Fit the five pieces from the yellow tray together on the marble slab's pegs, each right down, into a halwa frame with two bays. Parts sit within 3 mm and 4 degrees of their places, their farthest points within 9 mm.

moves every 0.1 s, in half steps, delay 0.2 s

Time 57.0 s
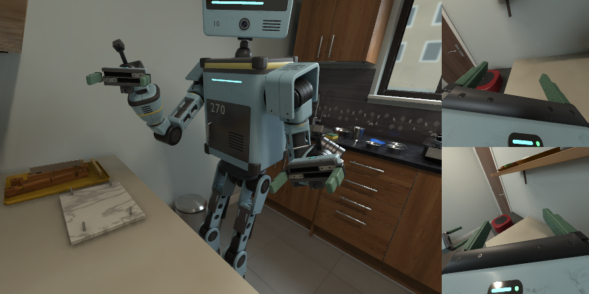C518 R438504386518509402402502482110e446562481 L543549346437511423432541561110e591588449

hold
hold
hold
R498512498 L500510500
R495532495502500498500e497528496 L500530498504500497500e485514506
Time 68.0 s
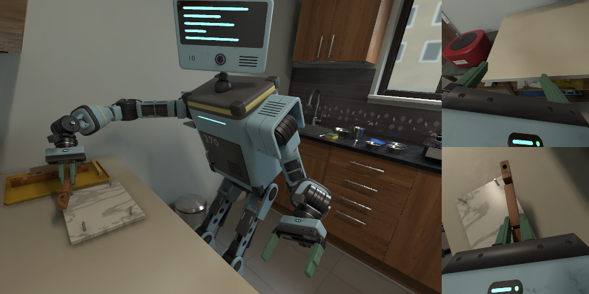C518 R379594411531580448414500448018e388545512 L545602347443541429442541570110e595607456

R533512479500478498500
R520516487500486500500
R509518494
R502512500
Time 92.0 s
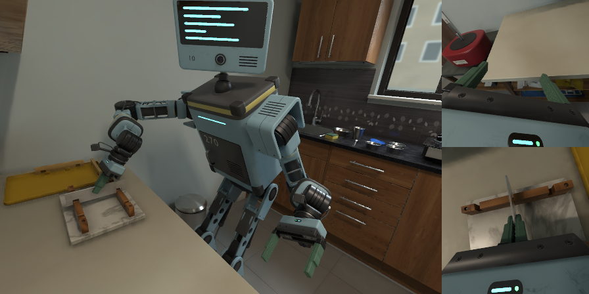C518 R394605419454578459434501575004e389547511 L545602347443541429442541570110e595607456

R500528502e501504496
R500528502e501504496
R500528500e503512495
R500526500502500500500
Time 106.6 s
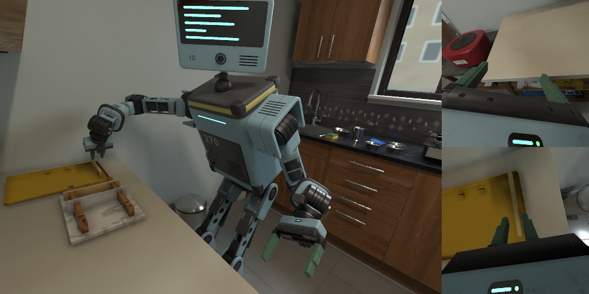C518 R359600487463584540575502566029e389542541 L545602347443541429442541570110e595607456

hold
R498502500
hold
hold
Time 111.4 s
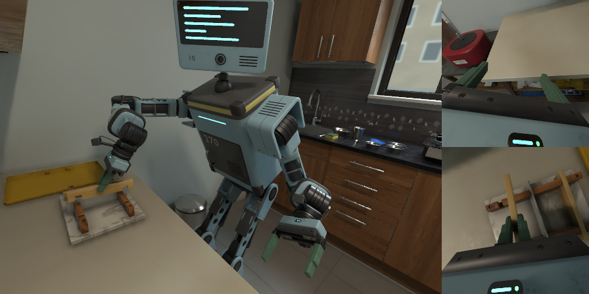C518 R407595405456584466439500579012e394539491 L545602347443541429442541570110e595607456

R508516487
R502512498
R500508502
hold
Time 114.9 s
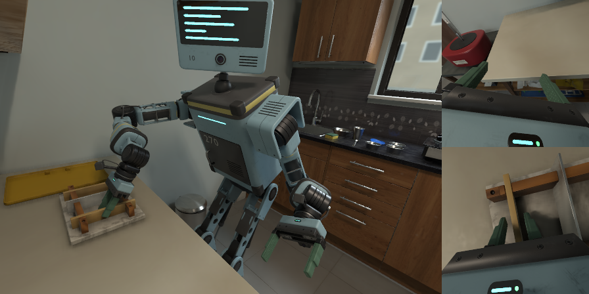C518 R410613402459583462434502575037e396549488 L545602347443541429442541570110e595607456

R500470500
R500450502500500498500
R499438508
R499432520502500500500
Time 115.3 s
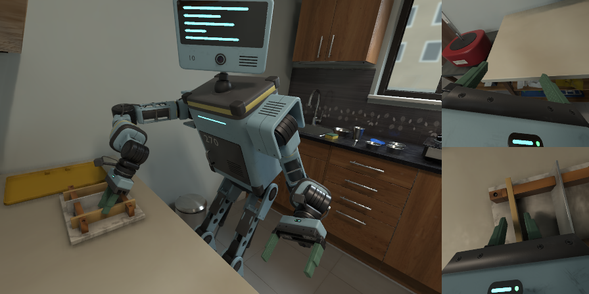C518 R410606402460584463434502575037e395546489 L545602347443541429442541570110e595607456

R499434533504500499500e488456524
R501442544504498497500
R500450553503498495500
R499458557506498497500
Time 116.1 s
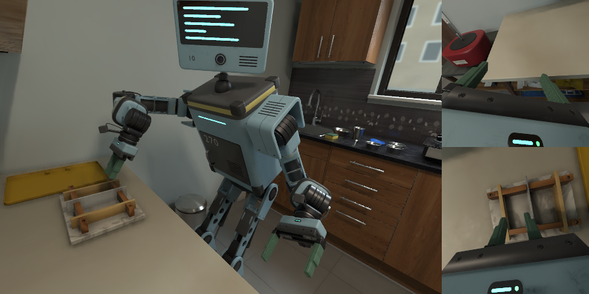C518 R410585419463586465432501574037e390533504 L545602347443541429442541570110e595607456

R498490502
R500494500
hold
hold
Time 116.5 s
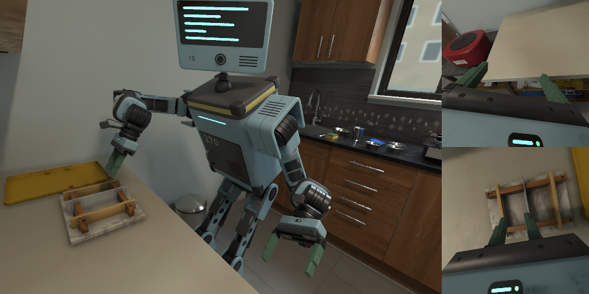C518 R410583420463587466432500574037e389532505 L545602347443541429442541570110e595607456

hold
hold
hold
hold
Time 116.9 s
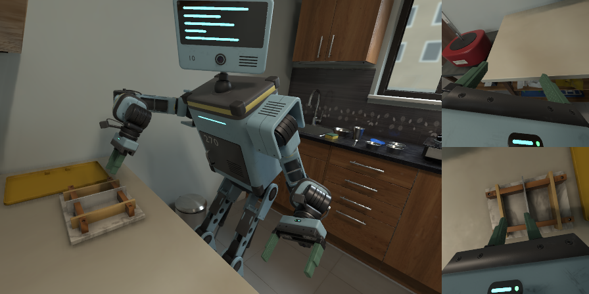C518 R410583420463587466432500574037e389532505 L545602347443541429442541570110e595607456

hold
hold
hold
hold
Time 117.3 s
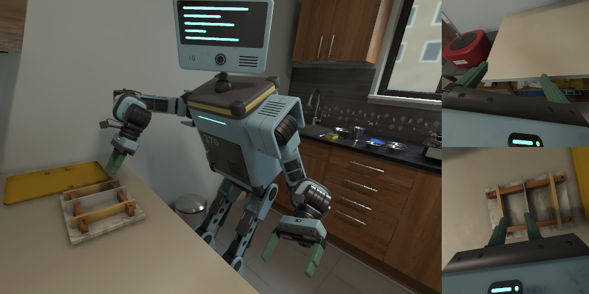C518 R410583420463587466432500574037e389532505 L545602347443541429442541570110e595607456

done
